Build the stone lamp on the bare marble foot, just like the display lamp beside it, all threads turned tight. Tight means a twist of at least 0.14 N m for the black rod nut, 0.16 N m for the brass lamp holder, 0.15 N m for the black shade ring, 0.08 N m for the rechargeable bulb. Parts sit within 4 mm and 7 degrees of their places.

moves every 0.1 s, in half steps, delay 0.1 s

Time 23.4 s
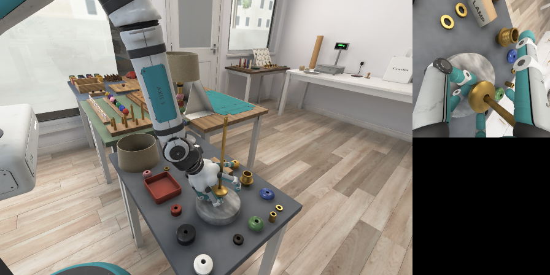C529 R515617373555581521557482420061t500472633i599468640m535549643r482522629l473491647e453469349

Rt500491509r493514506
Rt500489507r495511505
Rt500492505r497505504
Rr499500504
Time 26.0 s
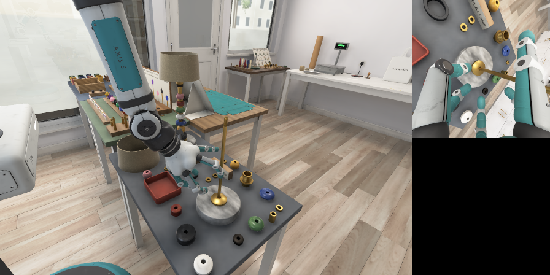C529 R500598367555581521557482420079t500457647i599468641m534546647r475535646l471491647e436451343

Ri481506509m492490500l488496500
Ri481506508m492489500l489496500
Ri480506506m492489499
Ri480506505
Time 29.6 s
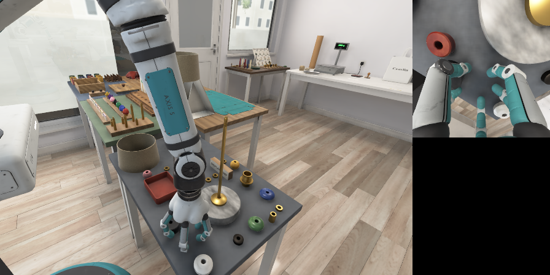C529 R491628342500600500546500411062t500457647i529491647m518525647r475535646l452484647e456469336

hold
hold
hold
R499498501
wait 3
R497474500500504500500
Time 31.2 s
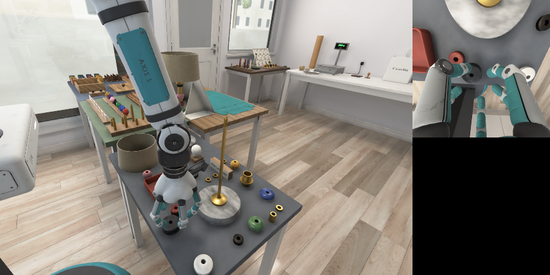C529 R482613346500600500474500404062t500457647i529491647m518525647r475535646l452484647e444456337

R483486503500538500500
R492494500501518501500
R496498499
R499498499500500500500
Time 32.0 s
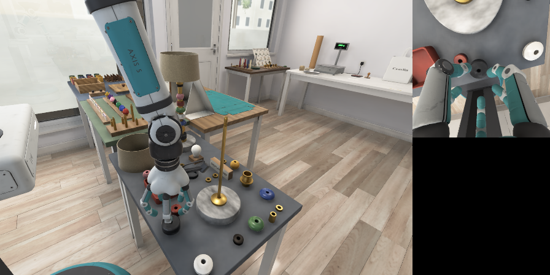C529 R478610347500600500446500416062t500457647i529491647m518525647r475535646l452484647e440453338

R504566498
R501564499501498499500
R499550499
R499532499
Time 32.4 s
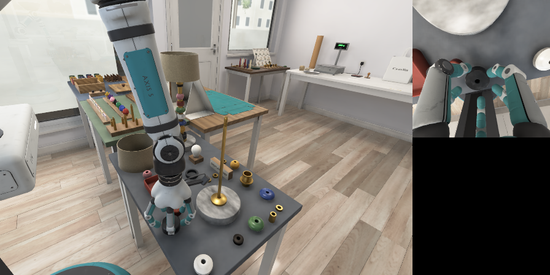C529 R479625347500600500449500414062t500457647i529491647m518525647r475535646l452484647e452465340

R499516499
hold
hold
hold
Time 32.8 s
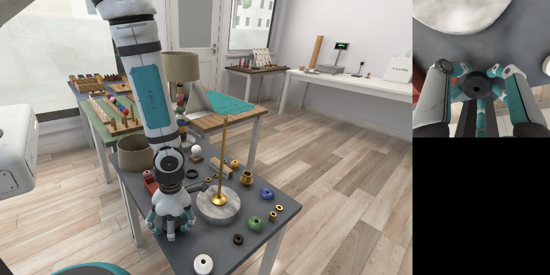C529 R479628347500600500448500414062t500457647i529491647m518525647r475535646l452484647e453467341

Rt500510500i492503500m495493500r507491501l508502500
hold
Rt500508500r506492500l506502500
Rm498496500r505493499l503501500
Rt500503500i495501499m496495499r507490497l504502500
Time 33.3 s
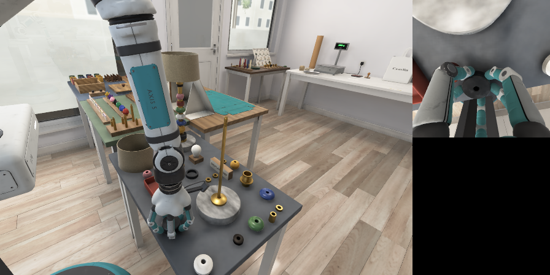C529 R479628347500600500448500414047t500466647i524493647m515520647r479529648l457486647e453467341

Rt500505499i493501498m495494497r509487495l506503499
Rt500507498i491502497m493494496r510485493l507504499
Rt500509497i490503495m492494495r511485493l509505498
Rt500511496i489504494m491494494l510506497
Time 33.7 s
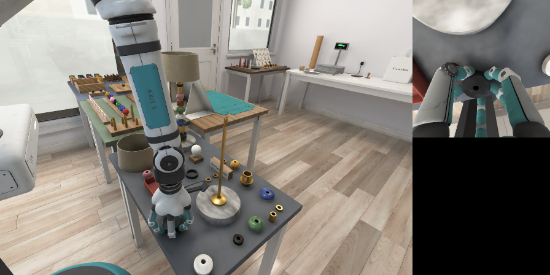C529 R479628347500600500448500414045t500465647i523492648m514518647r481527648l458486647e453467341

Rt500512495i489505494m490495494l511507496
hold
hold
R499480499
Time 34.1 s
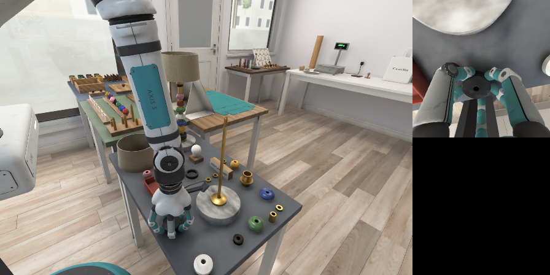C529 R479628347500600500448500414044t500467647i522493647m514519647r481528648l458487647e453467341

R500458500
R506430500
R510408501
R520392505
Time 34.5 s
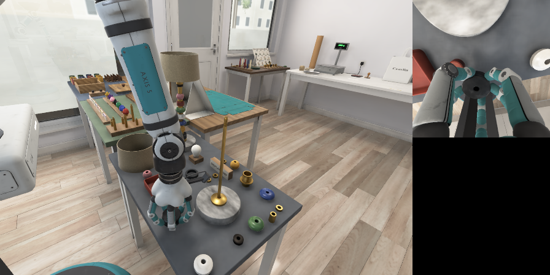C529 R480617347500600500449500414044t500467646i522494647m514519647r481528648l458487647e448460339

R527384506
R531380507499498501500
R531380507
R534380513500492500500
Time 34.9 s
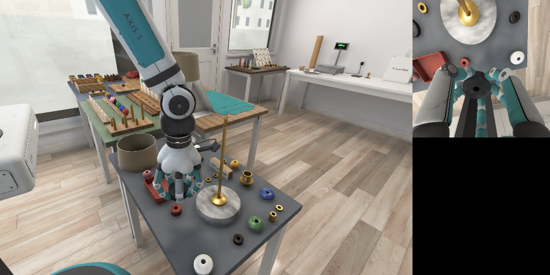C529 R486592349500600500449500414044t500467646i522494647m514520647r481528648l458487647e431446335

R536382517500482500500
R539386523501470501500
R542388528501460501500
R544390535500450500500
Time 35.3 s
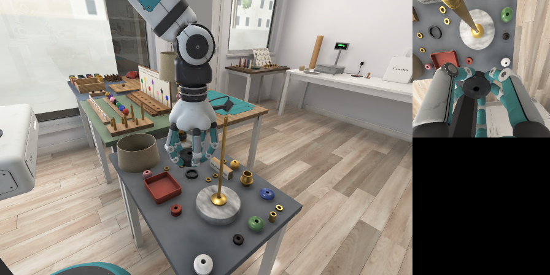C529 R494566354500600500465500406044t500467646i522494647m514520647r481528648l458487647e419440333

R547394541500438500500
R550398546500428500500
R551402550500420500500
R549408551500420500500
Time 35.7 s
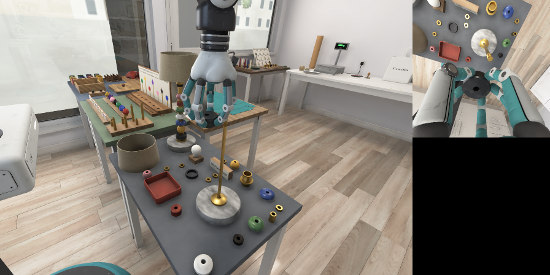C529 R505543363500600500513500401044t500467646i522494647m514520647r481528648l458487647e416439334

R544418546500426500500
R532438536500442500500
R521460522501462501500
R510480510501480501500
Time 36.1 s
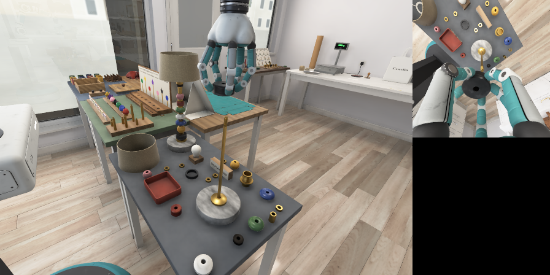C529 R514528373500600499559500419044t500467646i522494647m514520647r481528648l458487647e421441337

hold
R499498499
R499496499501502499500
hold
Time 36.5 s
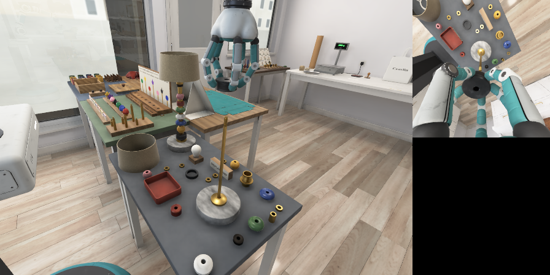C529 R515526374499600500563500423044t500467646i522494647m514520647r481528648l458487647e422442338

R498502496
R501520493
R504540490500502500500
R507556490
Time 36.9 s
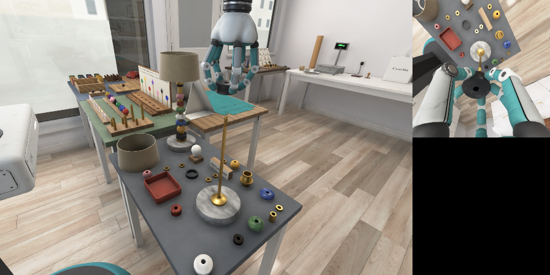C529 R515530373500600500563500422044t500467646i522494647m514520647r481528648l458487647e422442338

R505562491500502500500
R501552493
R498536496
R499524499
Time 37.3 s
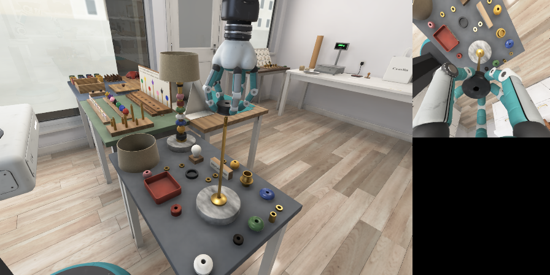C529 R516543372500600500562500421044t500467646i522494647m514520647r481528648l458487647e426444339

R499516499
R499508499
Rt500500501i499499500m499498500r503494497l502499500
Ri498498500m498496500r504491496l503498501
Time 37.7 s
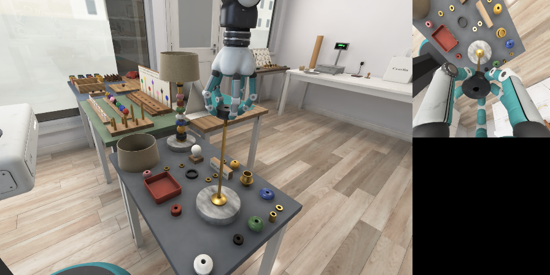C529 R516544372500600500562500421044t500467646i522494647m514520646r481528648l458487646e427445339

Ri497498500m498495501r505489495l505498501
R497502497t500504499i495499499m496495499r506487494l507500500
R496492499t500507498i493501497m495495499r506486495l508503499
R496480499t500511496i491504496m493497497r506486496l509506497
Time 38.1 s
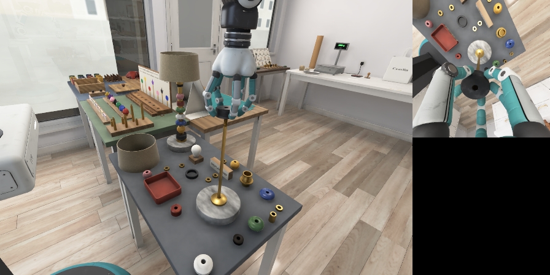C529 R516544372500600500562500421044t500464648i523491648m515517648r481526646l458484648e427445339

R497472500
R499468499
R499470499t500503499i498502499m499500498r502498500l502502499
R499468499t500505498i498502498m500501498r504496499l504504498
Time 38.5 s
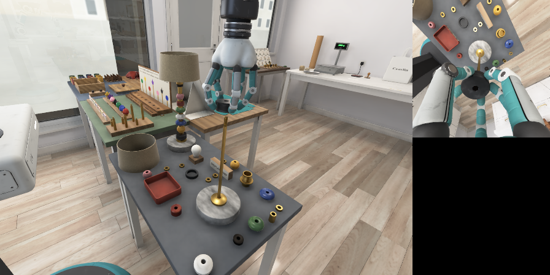C529 R516539372500600500562500421044t500465647i522492647m513519648r480527647l457485647e425444339

R496460502t500507497i497502497m501502498r505494497l506505497
R493452505500498500500t500509496i495502496m500500497r507491495l508505496
R493452505t500509497i493501496m498497497r506488495l509504496
R493458505500498500500t500509497i491501497m495494497r506484494l510502497
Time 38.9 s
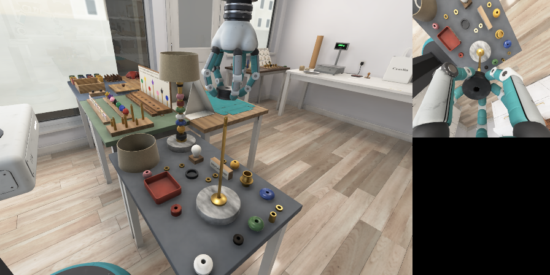C529 R515530373500600500563500422046t500467646i523494646m516521646r482529647l458489646e422442338

R494474503
R497490500
Rt500501500i498500500m498498501r500495499l501499501
Ri496499500m496496501r501492498l502498502
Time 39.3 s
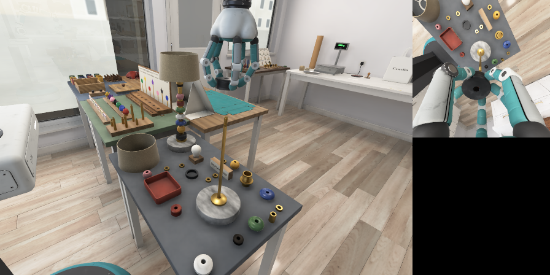C529 R514526374500600500563500422045t500467647i523493647m515520646r481528647l458487646e421442338

Rt500502500i495499499m494494500r502489497l504498502
Rt500505499i493500498m494494499r504486495l507499501
Rt500508498i492501497m494494498r507486494l510502499
Rt500512497i492503496m496495497r510486494l512506497
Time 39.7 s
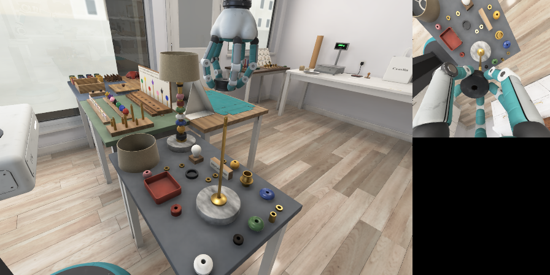C529 R514527374500600500563500422044t500464648i522492648m512517648r479525647l457483649e422442338

hold
hold
R504518490500502500500t500504498i499501499m501501498r503499499l503503498
R509540484t500505496i499502498m502503498r504498498l503504497
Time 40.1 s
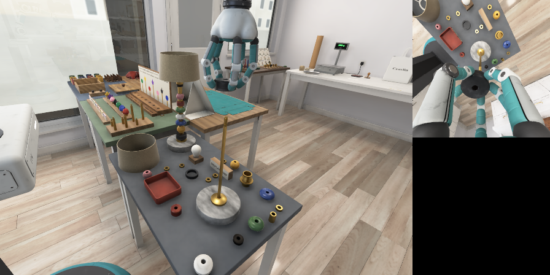C529 R515527374500600500563500422044t500465648i522492647m513518648r480526648l457485648e422442338

R511558485500502500500t500507494i497502497m502504498r505496496
R508560488500502500500t500509494i495502497m499501497r506492495l505503497
R501552493500502500500t500509496i494501497m497498498r506488494l507502497
R500536497t500509499i492500498m495495499r506483494l509500498
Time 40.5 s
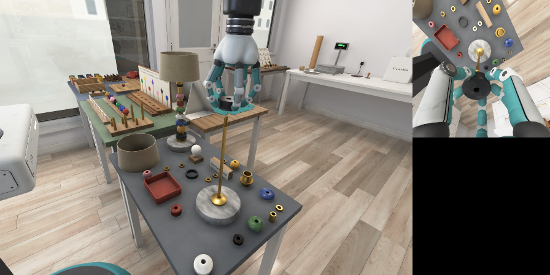C529 R517540371500600500562500421046t500467644i523494646m515521645r482530647l457489646e426444338

R499524499
R499516499
R499506499
Rt500502500i498500499m499498501r502495500l503501501
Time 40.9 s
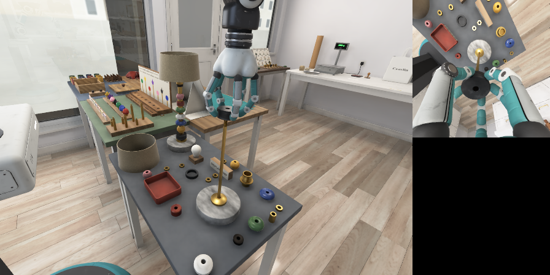C529 R517545371500600500561500421044t500466647i522493647m514519646r481527647l457486646e427445339

Rt500504500i497500499m498497501r503493500l505501502
Rt500505499i496501498m498496500r504491499l507502502
Rt500508498i494501498m497495499r506488497l510503500
Rt500510496i493501497m497495498r507487495l512504498
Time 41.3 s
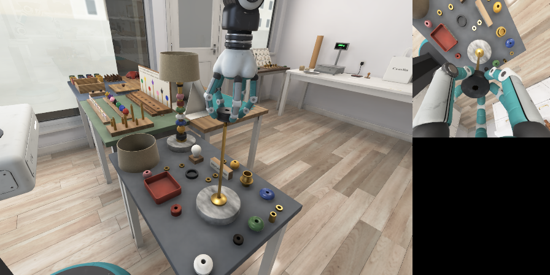C529 R517545371500600500561500421045t500465648i523493647m514518648r480527649l457486649e428445339

Rt500512494i492502496m496495496r507487494l511504496
hold
hold
R500510497t500503500i499500500m499500499r502497497l503501497
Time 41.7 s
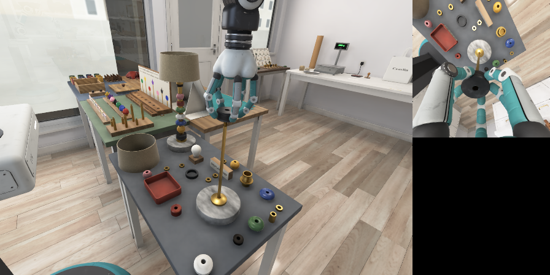C529 R517545371500600500561500421044t500466647i522493647m514518647r481527648l457486648e428445339

R500524497t500504500i498500500
R500530497t500506500m498499498r502496496l504501497
R501526499t500509499i496500499m498498498r504493496l508501497
R500516497t500510497i495500498m497497498r506490495l510502497
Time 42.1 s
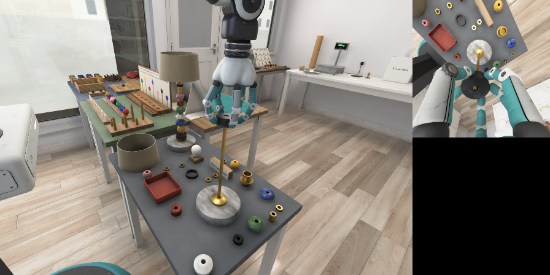C529 R517550371500600500561500421045t500465648i522493647m513519646r480527646l456486646e429446339

Rt500511495i494500498m498496499r508488496l513503498
hold
hold
Rt500503499i508498499m505507499r503495501l481494501
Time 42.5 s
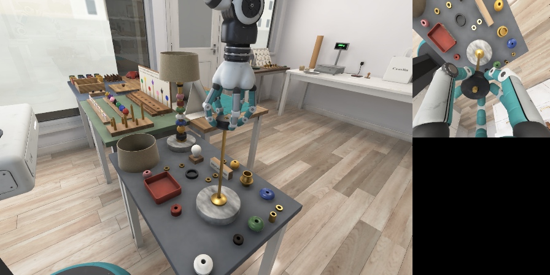C529 R517552371500600500561500421044t500466647i522493647m514518647r481527647l457486646e430446340

Rt500504498m504507499r503493500
Rt500506497i508498499m504508499r505491499l481494501
Rt500508496i510497500m505509500r506489496l481494498
Rt500511496i506498501m504505501r506489495l481494497
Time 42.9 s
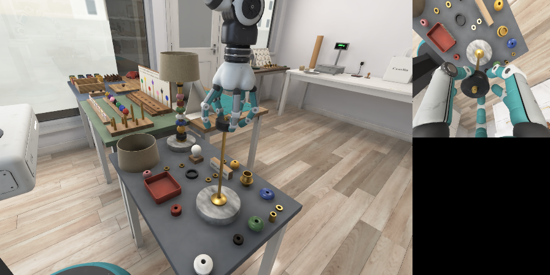C529 R517552371500600500561500421050t500465647i529491646m518525645r481527649l438480648e430446340

Rt500513495i503499501r505490495l481494496
Rt500515495r504491495l481494494
Rt500516495m500499500l481494493
Rt500517495l483494492
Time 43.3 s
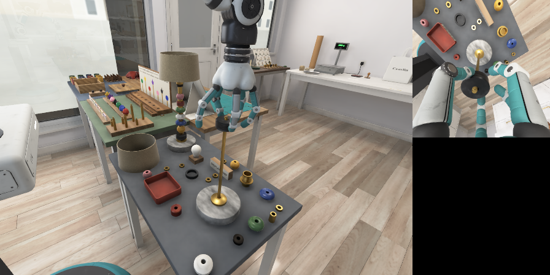C529 R517552371500600500561500421053t500468646i534489647m521529646r480528648l412472642e430446340

Rr506488494l487496494
hold
hold
Rt500496500r506491497l493498496
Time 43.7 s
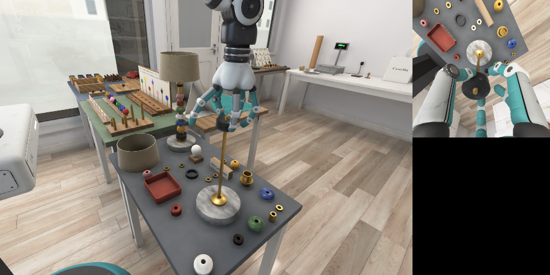C529 R517552371500600500561500421052t500470647i534489647m521529646r479530648l400468636e430446340

Rt500494500r509487496
Rt500494499r509486495l494498496
Rt500500498r509486494l495498497
Rt500507498r508487494l495498497
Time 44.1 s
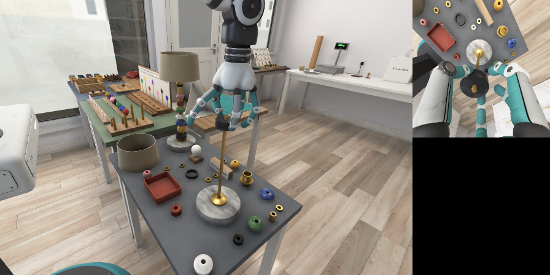C529 R517552370500600500561500421053t500460647i534489647m521529646r483524646l393466633e430446339

Rt500514497r506489494l495498497
Rt500520496r504490495
hold
Rt500505499r498499500
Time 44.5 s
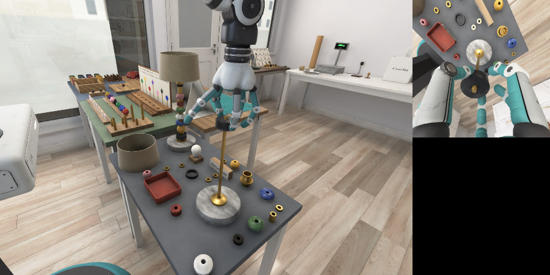C529 R517552371500600500561500421052t500465647i534489647m521529646r483526647l388464629e430446340

Rt500505498r499496499
Rt500506497r500493498
Rt500508496r503490497
R499498499501500499500t500509496r506488496
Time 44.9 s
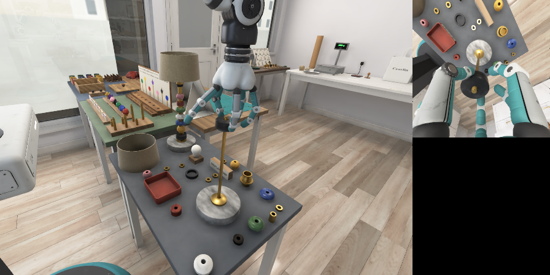C529 R517552371500600500561500421053t500466647i534489647m521529646r479527648l388464629e430446340

R497502497501500493500t500510496r509486494
R497506497504500487500
R496508496506500481500
R496508496509500478500
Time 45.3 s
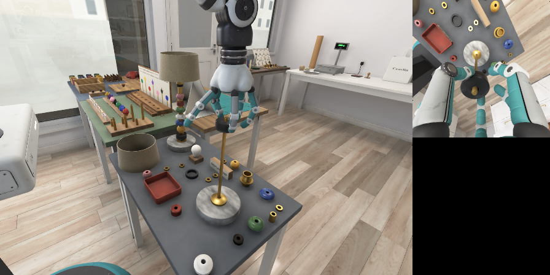C529 R517553371507600502561498421053t500466646i534489647m521529646r480527648l388464629e428445339

R496506496508500477500
R496508496508500477500t500503500r503496498
R494508497508500477500t500504500r505495497
R496508496508500477500t500506500r507493496
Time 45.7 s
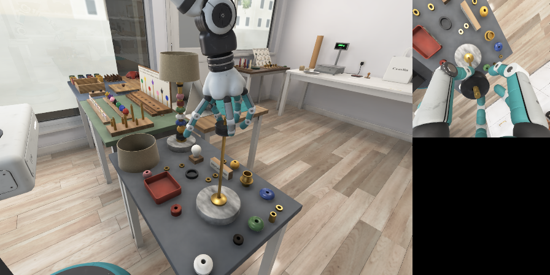C529 R516555371523597508560492421053t500465647i534489647m521529646r480527647l388464629e421441336

R494508497508500477500t500509499r507490495
R494508497509500478500t500511497r507488495
R496510496509498478500t500513495r506486495
R496510496508500477500
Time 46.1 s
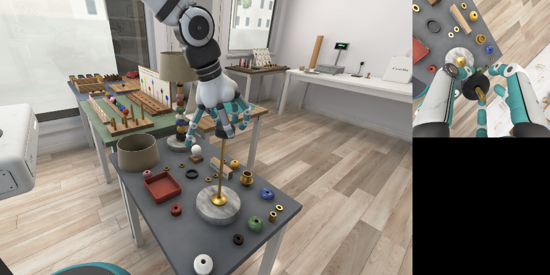C529 R516557371541590515558487420052t500466648i534489647m521529646r482527647l388464629e414438334

R496510496508500477500
R496512496508500477500t500502498r501495499
R496530496506500481500t500503497r501492498
R497550497505500488500t500504496r502490498
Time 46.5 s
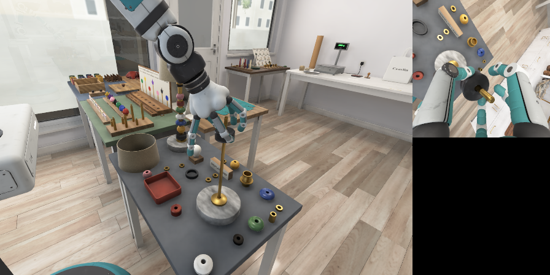C529 R516560370554582519556482419053t500465647i534489647m521529646r481528647l388464629e412438334

R498566496t500507496r504488496
R497574497t500509497r506486495
R499576499t500511498r507485494
R499576499
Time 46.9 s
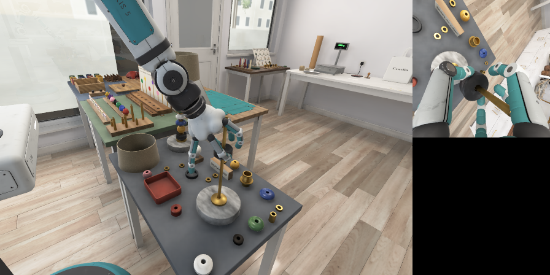C529 R516575370556580520555482419053t500465646i534489647m521529646r480526648l388464629e422442337

R497574497
R499574499t500504500r503497498
R499576499t500506499r504496497
R499576499t500508498r506494496
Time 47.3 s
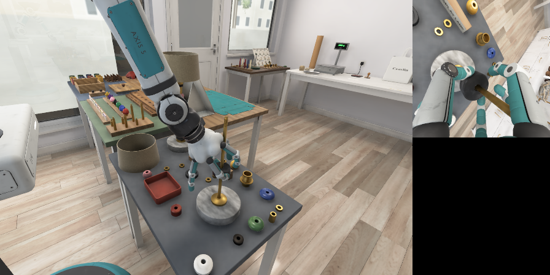C529 R515592370556580520555482419053t500465648i534489647m521529646r480527648l388464629e435450341

R499572499t500510497r507491495
R499570499t500511496r507488495
R498558496t500512495r506486495
R500542497
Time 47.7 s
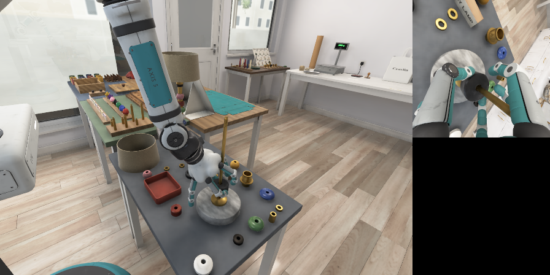C529 R515608370556580520555482419052t500466647i534489647m521529646r482528647l388464629e446461346

R500528497t500501499r499496500
R499522499t500502499r500493500
R499510499t500503499r501490499
Rt500506498r503487497
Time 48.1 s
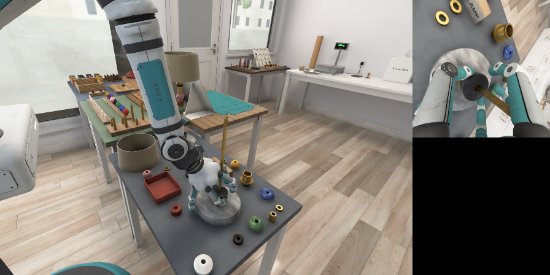C529 R515615370556580520555482419054t500465647i534489647m521529646r480527648l388464629e451467347

Rt500508498r506486495
Rt500510497r509487494
R499498499t500495499i534489504m504506498r499504498l499500500
Ri578474483m503504500r497507498
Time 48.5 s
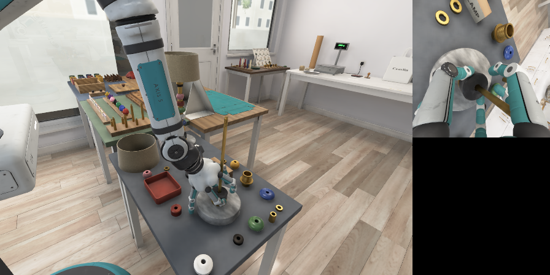C529 R515614370556580520555482419053t500465647i535489647m521529646r480526648l388464629e452467347

R497498497t500503497i567478484m499499499r499501497l503501503
Rt500511494i534489486m494492497r505495495l506502505
Rt500511495i501500499m494491497r506493496l506502505
Ri494502504m496494497r504495497l506502505
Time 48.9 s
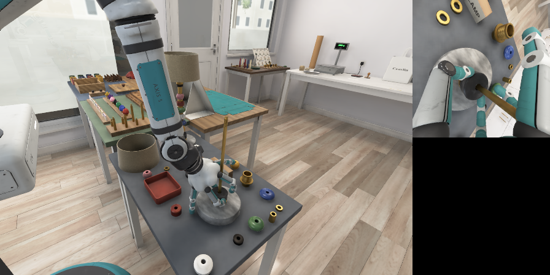C529 R515615370556580520555482419052t500466644i602467637m520527644r480528644l391465633e452467347

Rt500505498m499499499r501496498l506502505
Rt500502498i495502503m501502500r500497498l506502505
R497494497t500501499i494502503m503504501r499498499l506502504
R491480495t500500499i494502503m503504501r499499499l506502504
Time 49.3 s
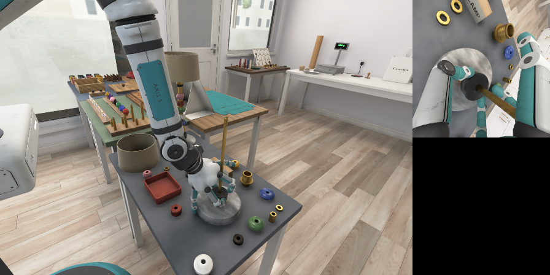C529 R515614370556580520555482419051t500465643i596469641m518525642r480528644l398467638e452467347

R483462492t500499500i495501503m503504501r498501500l506502504
R470442488t500498500i498500501m503504501r499502500l505501503
R457432485t500493501i518494489m504506501r496506501l485495488
R451434482i518494489m504505501r497505501
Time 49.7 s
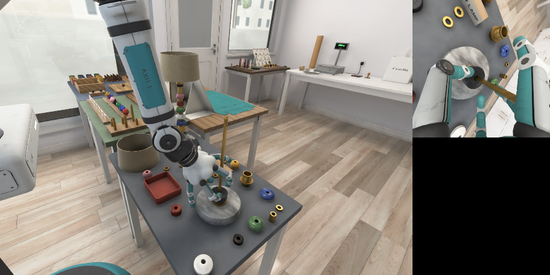C529 R510605368557580520555482419057t500464643i591470644m522530644r478529643l404469642e446460345

R451444482i515495489
R463458484i508498493
R476472491i504499496
R488486495
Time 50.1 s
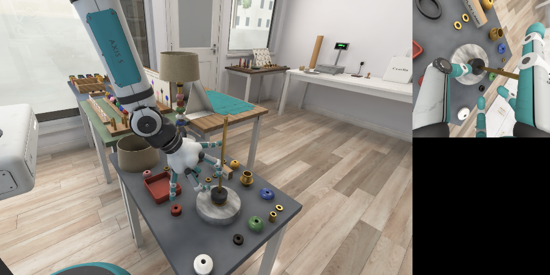C529 R501594365557580520555482419067t500458644i608465633m525534644r476533644l388463630e434449341

hold
hold
hold
R499498499
R487502505499498501500t500503496i504498496m498498496r502498496
